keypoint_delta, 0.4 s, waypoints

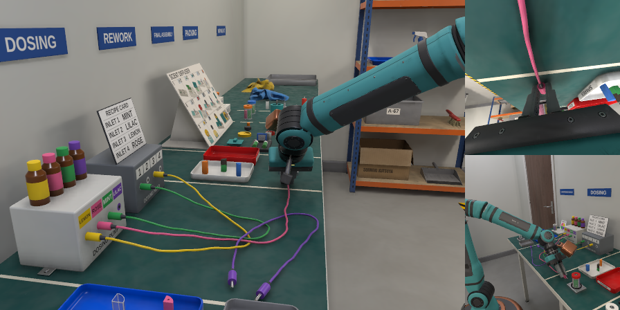R 149 406 1036, 2 80 60, -100 1 3, 13. Camera 422, 0 31 95, 100 1 0

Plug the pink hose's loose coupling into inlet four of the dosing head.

R482440497466500501493500495
